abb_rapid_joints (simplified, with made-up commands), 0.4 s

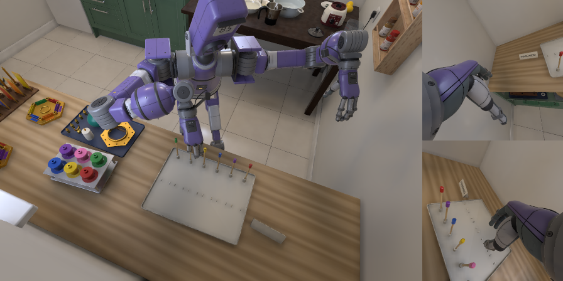R joints 124 41 -67 131 68 -101 76, 456 -78 230, 0 -1 -100, 99 11 0, 39, tips 15 20 124, 23 73 125, 6 74 125, -10 40 66. L joints 131 89 -52 105 92 -99 16, 413 440 353, 0 0 -100, -100 0 0, 96, tips 15 12 123, 21 -106 124, 4 -106 125, -13 -107 122. Torso joints 316. Base. Camera 904 -128 944, -55 13 -83, 15 99 5
T_ROB_R: MoveAbsJ [123.8,41.1,-67.1,131.1,68.1,-101.4,76.1], v10, fine, tool0;
T_ROB_R: g_MoveTo 38.6;
T_ROB_R: Set_thumb [15.0,19.8,124.3];
T_ROB_R: Set_index [23.4,73.3,125.1];
T_ROB_R: Set_middle [6.2,73.6,125.2];
T_ROB_R: Set_ring [-9.9,40.4,66.1];
T_ROB_L: MoveAbsJ [131.4,89.2,-51.8,104.9,91.9,-98.6,15.7], v10, fine, tool0;
T_ROB_L: g_MoveTo 96.0;
T_ROB_L: Set_thumb [15.0,12.0,123.1];
T_ROB_L: Set_index [21.1,-105.7,124.2];
T_ROB_L: Set_middle [4.0,-106.2,125.3];
T_ROB_L: Set_ring [-12.5,-106.9,121.5];
Set_torso [316.2];
Set_base [0.0,0.0,0.0];

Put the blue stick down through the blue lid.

T_ROB_R: MoveAbsJ [124.8,26.5,-71.7,124.4,64.5,-99.0,76.5], v300, fine, tool0;
T_ROB_R: g_MoveTo 38.7;
T_ROB_R: Set_thumb [15.1,19.3,124.2];
T_ROB_R: Set_index [23.3,73.2,125.1];
T_ROB_R: Set_middle [6.2,73.8,125.1];
T_ROB_R: Set_ring [-9.9,39.9,65.6];
T_ROB_L: MoveAbsJ [131.4,89.2,-51.8,104.9,91.9,-98.6,15.8], v10, fine, tool0;
Set_base [0.1,0.1,0.0];
